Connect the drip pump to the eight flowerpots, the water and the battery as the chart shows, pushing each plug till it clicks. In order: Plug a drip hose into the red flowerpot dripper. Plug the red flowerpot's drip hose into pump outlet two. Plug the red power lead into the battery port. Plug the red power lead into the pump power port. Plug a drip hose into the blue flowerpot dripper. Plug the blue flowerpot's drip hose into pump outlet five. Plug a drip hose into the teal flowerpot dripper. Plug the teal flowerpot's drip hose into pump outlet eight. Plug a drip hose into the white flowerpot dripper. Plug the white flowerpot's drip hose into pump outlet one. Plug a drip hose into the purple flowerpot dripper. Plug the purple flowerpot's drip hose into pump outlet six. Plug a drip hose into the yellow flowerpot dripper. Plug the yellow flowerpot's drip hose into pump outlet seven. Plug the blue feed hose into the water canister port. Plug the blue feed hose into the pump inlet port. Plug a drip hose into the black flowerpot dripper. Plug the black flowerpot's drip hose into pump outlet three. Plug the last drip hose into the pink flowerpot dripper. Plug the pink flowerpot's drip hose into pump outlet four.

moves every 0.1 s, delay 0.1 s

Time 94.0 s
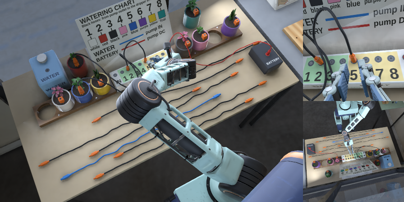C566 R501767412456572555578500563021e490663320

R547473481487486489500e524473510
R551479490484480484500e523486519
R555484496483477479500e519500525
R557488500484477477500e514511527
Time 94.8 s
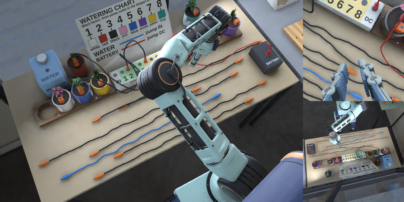C566 R546751406490599503530500595024e503659333

R551505513496477473500e492532510
R550510516498477472500e488534505
R548515520501477473500e485537501
R545520523503477472500
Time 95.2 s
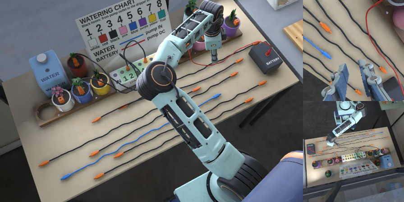C566 R568754411529596501497500600024e501671338

R542526524506477473500
R541532523508477475500
R541537521508481479500
R538541520506487485500e504540508
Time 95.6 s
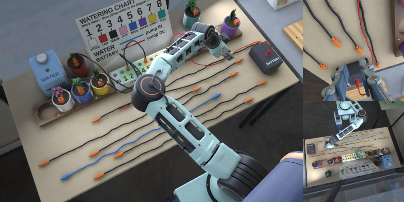C566 R586767421558578522464500593024e495688337

R531539516504493492500
R522532511
R512520506
R505510502
